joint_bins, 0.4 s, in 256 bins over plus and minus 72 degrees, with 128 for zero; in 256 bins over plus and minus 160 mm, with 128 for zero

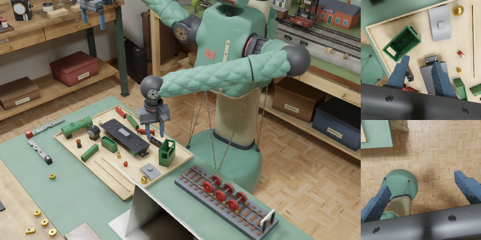R joints -5 118 29 115 -55 96 -145, 558 -450 329, 0 0 -100, 0 -100 0, 110. L joints 121 34 -119 91 -65 80 101, 844 170 140, 0 1 -100, 80 -61 0, 40. Torso joints 469. Base. Camera 1678 925 1047, -64 -49 -60, -61 79 1

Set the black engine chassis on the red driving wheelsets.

128 128 128 128 128 128 128 255 127 112 127 125 133 122 168 92 129 128 128 128
